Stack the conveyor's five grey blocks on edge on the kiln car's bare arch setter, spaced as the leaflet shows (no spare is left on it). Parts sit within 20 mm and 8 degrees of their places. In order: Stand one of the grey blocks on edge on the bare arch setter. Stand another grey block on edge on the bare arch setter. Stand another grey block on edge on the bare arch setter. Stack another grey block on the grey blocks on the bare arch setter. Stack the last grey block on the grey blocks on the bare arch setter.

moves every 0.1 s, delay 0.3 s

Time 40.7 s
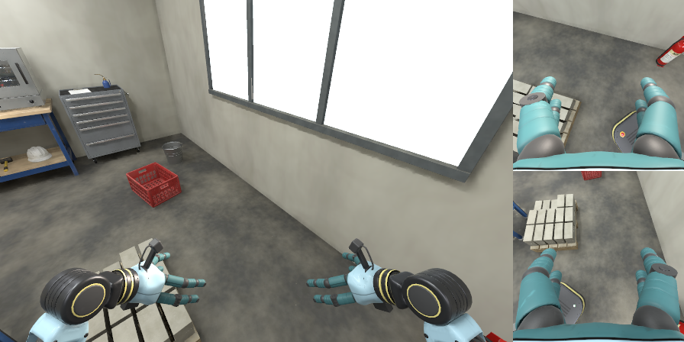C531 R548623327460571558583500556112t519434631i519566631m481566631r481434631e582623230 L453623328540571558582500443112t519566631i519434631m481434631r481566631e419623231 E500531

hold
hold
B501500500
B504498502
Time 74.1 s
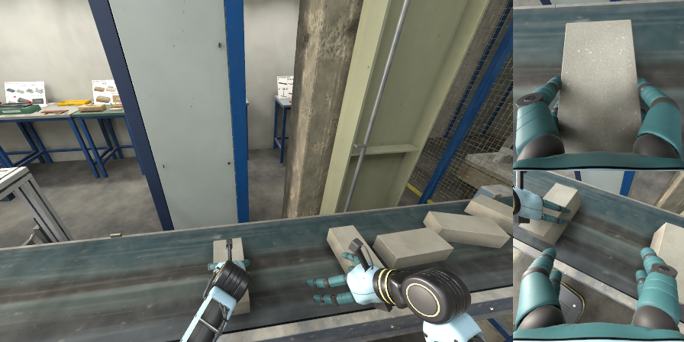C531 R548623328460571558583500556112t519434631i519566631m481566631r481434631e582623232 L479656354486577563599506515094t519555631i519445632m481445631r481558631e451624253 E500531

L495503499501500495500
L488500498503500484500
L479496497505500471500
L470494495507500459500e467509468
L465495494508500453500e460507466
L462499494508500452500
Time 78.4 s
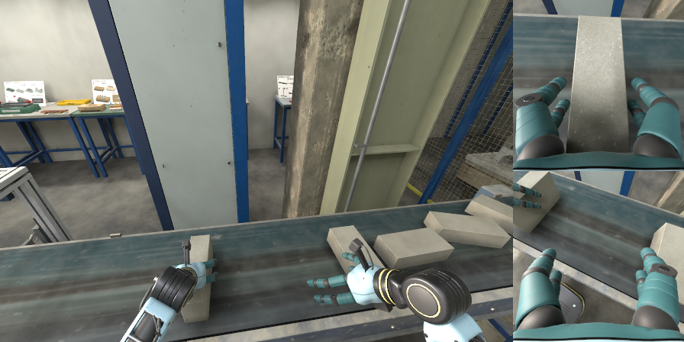C531 R548623328460571558583500556112t519434631i519566631m481566631r481434631e582623231 L456649348495574567599496512088t518553631i519448631m481448631r481552631e428625244 E500531

Lt500496500i500505500m500505500r500495500
Lt500495500i500505500m500505500r500495500
Lt500495500i500505500m500505500r500495500
Lt500495500i500505500m500505500r500495500
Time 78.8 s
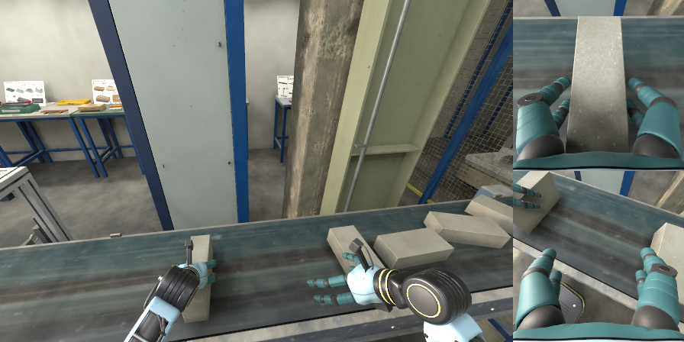C531 R549623328460571558583500556112t519434631i519566631m481566631r481434631e582623231 L456649348492574566599501512078t518548631i519454631m481453631r481547631e429625245 E500531

Lt500495500i500505500m500505500r500495500
Lt500495500i500505500m500505500r500495500
Lt501500500i500501500m500501500r500499500
Lt500490499i500516498m500516498r500484498
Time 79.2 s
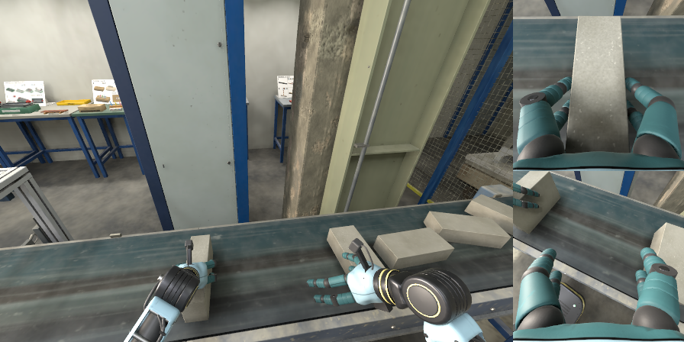C531 R549623328460571558583500556112t519434631i519566631m481566631r481434631e582623231 L456649348492574566599500512065t518541631i519460631m481460631r481540631e429625245 E500531

Lt500480496i500531493m500531493r500469493
Lt500472494i500542487m500542487r500459487
Lt500474494
hold
Lm500540487
Lr500460487
L500498499
L500496499
L500487499e496498504
L500475499501501499500
L500456499
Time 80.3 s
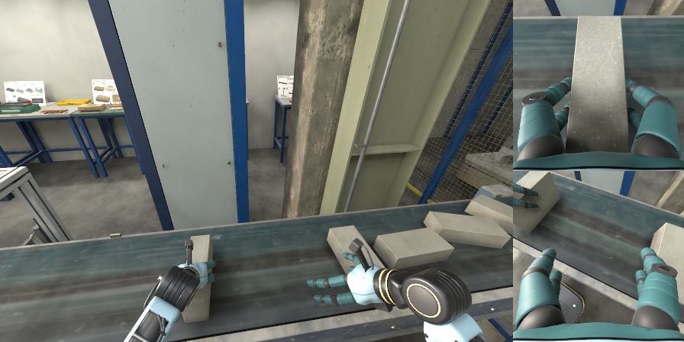C531 R549623327460571558583500556112t519434631i519566631m481566631r481434631e582623231 L456649348492574566599501512058t519537631i519463631m481463631r481537631e429625244 E500531

L499437498502500499500
L493433494502497500500
L485440491502494500500e499495519
L472456490502490500500e495496511
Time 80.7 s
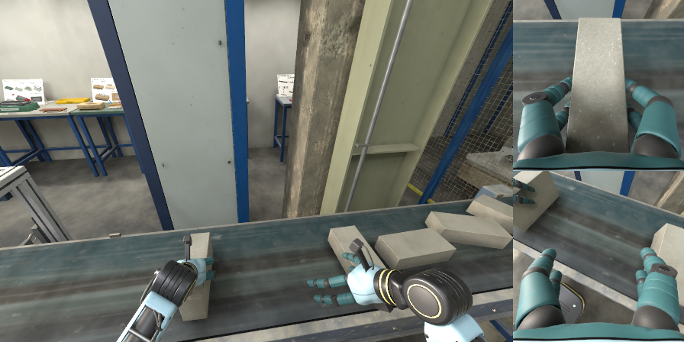C532 R549623326460571558583500556112t519434631i519566631m481566631r481434631e583623229 L456643347493576565599500511058t518537631i519463631m481463631r481537631e428624244 E500531

L465470490502487500500e492497504
L467481491502488501500e494498500
L478485492502492501500e496499500
L491477491
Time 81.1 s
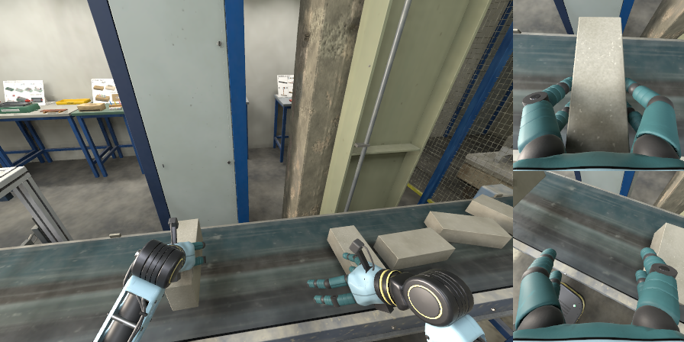C532 R549623327460571558583500556112t519434631i519566631m481566631r481434631e582623229 L449627346488576564598499519058t518537631i519463631m481463631r481537631e428623250 E500531

L499478493503498501500
hold
hold
L502490496
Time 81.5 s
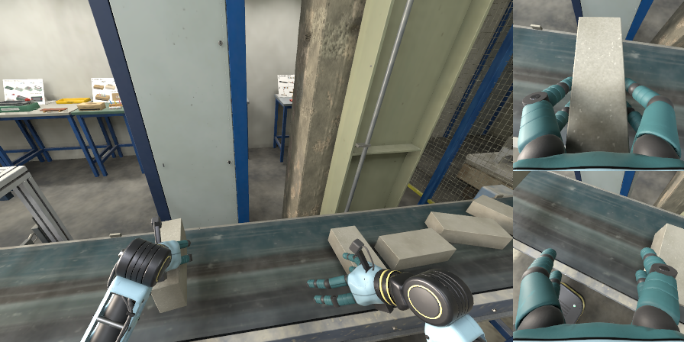C532 R549623326461571558583500556112t519434631i519566631m481566631r481434631e583623229 L442625344482576563596500528058t518537631i519463631m481463631r481537631e427623248 E500531

L502490496501500500500
Rt500495498i500505498m500505498r500495498
Rt500486493i500515493m500514493r500485493
Rt500477486i500523486m500523486r500477486
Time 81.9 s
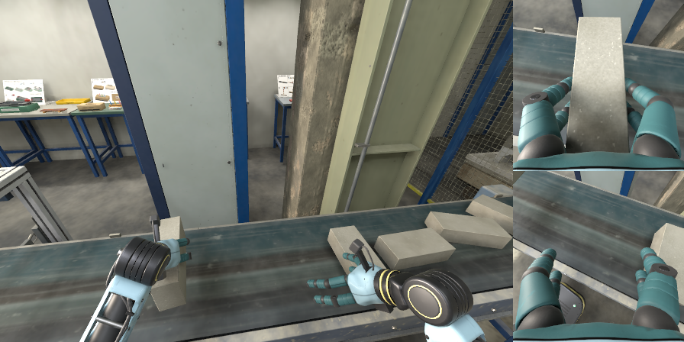C532 R549623327460571558583500556112t519434631i519566631m481566631r481434631e583623229 L442623344481575564596500529058t518537631i519463631m481463631r481537631e426623249 E500531

Rt500478484i500523484m500523484r500477484
hold
Ri500508493r500492493
Rm500504497 L502491495
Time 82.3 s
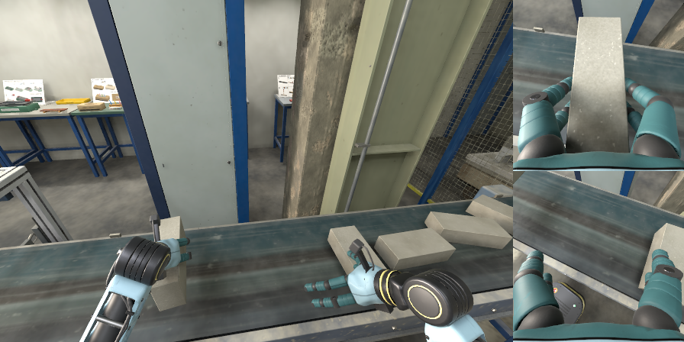C532 R549623327460571558583500556112t519420624i519579625m481578625r481421625e583623229 L442623344481575563596500529058t518537631i519463631m481463631r481537631e427623249 E500531

hold
R502499497t500505503i500494504m500493505r500506504
R505500499500501500500t500513508i500487508m500486508r500513508
R510503504500503501500t500513508i500487508m500488507r500513508
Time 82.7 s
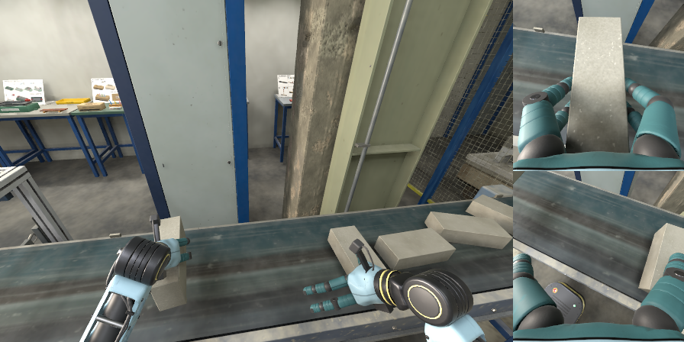C532 R549623327460571558583500556112t519409616i519594613m481594613r481406613e583623229 L442623344481575563596500529058t518537631i519463631m481463631r481537631e427623249 E500531

R522508513500506501500t500512508i500487508m500489507r500513508
R534513523500510502500t500506504i500488508m500489508r500512508
R546518533500514502500t500505503i500495504m500496503r500505504
R554521539501517503500i500495503m500494503r500505503
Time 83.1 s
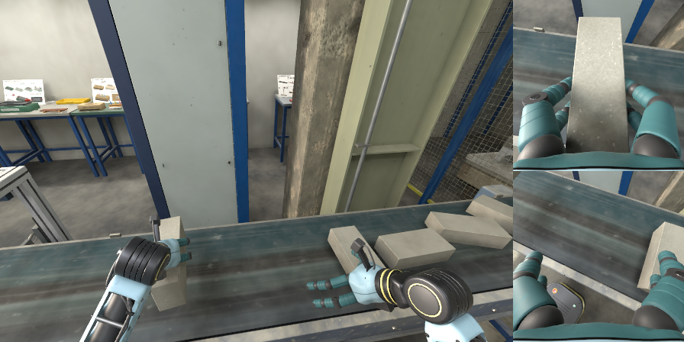C532 R550623327461571558583500555112t519420623i519584620m481583620r481416620e583623229 L442623344481575563596500529058t518537631i519463631m481463631r481537631e427623249 E500531

R560523543501519503500t500505502i500494502m500492503r500506502
R562524544501519503500t500499500i500498501m500498501r500502501
R558522541500518502500t500503501i500494503m500494503r500506503
R550519535501516501500t500507503i500488505m500489505r500512505
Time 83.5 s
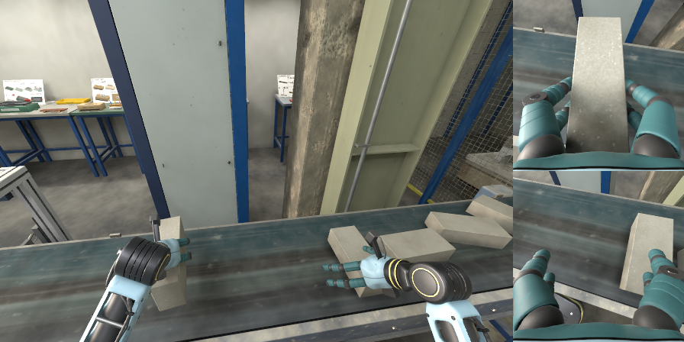C532 R564630339468571563591503542112t519427627i519574626m481575626r481425626e583623234 L442623344481575563596500529058t518537631i519463631m481463631r481537631e427623249 E500531

R534512523501511501500t500499500i500501500m500501500r500499500
R521507512501507500500
R510502503501504500500
hold
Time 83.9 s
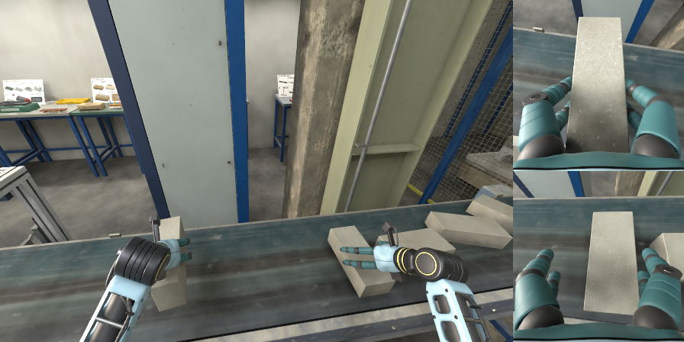C532 R586639356480570569598507520112t519433630i519565630m481566630r481435631e583621244 L442623344481575563596500529058t518537631i519463631m481463631r481537631e426623249 E500531

hold
hold
hold
hold
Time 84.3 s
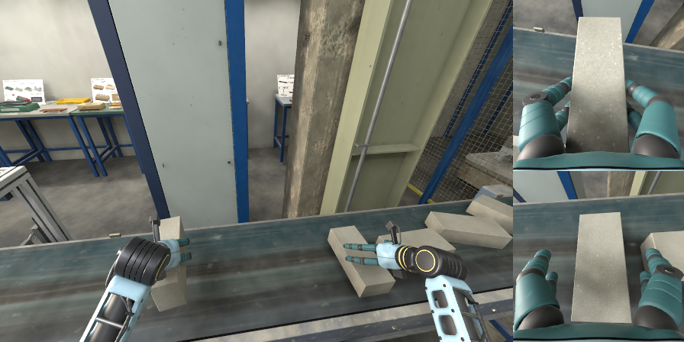C532 R590640359483570570598507516112t519428628i519571628m481572628r481429628e583621247 L442623344481575563596500529058t518537631i519463631m481463631r481537631e426623249 E500531

R502498497
R503498496
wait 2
R501498497
hold
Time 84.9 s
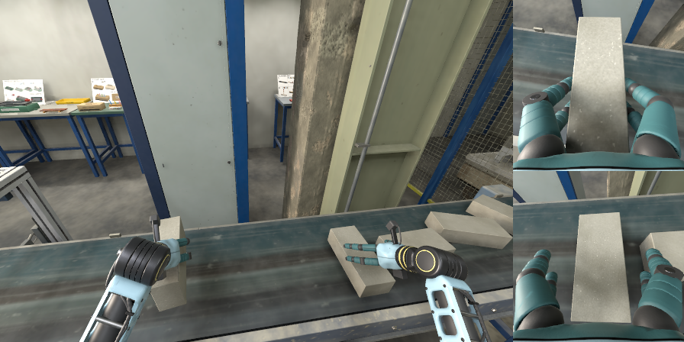C532 R590640359484569570598507516112t519428628i519571628m481572628r481429628e583621246 L442623344481575563596500529058t518537631i519463631m481463631r481537631e426623249 E500531

hold
R500502500499500500500t500507503i500495503m500495503r500505503
R499507504497500499500
R498517510494499499500t500506502i500494502m500495502r500506502
R496525515492499498500t500504501i500494501m500494501r500506501
R496531515494499499500t500506500
R497531511496500499500t500505500i500494500m500494500r500505500
